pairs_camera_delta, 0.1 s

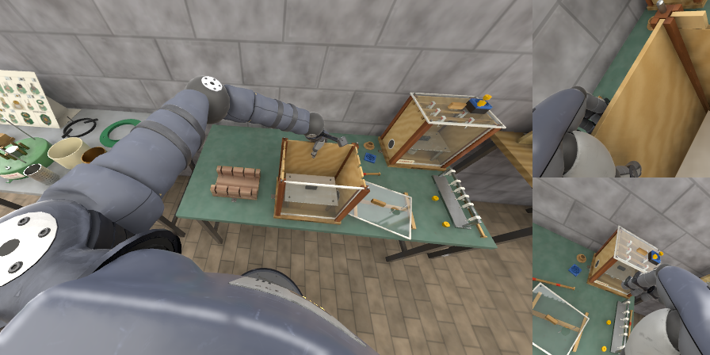R 491 -102 244, 0 55 83, 36 -78 52, 96, tips 15 -12 123, 21 106 124, 4 106 125, -13 107 122, -28 104 102. L 212 -108 745, -1 58 81, -60 65 -47, 32, tips 16 -23 124, 21 -70 125, 4 -70 125, -13 -78 122, -27 -77 110. Base. Head 21 56. Camera 1529, 0 -55 -83

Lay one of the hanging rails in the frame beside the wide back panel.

R: position x=+0 y=+0 z=+0 | L: position x=+0 y=-10 z=-15 grip=+1 thumb thumb_x=+0 thumb_y=+0 thumb_z=+0 index index_x=+0 index_y=+0 index_z=+0 middle middle_x=+0 middle_y=+0 middle_z=+0 ring ring_x=+0 ring_y=+7 ring_z=+0 little little_x=-1 little_y=+4 little_z=-1 | base forward=+0 left=+0 turn_left=+0.0 | head pan=-0.1 tilt=+0.0
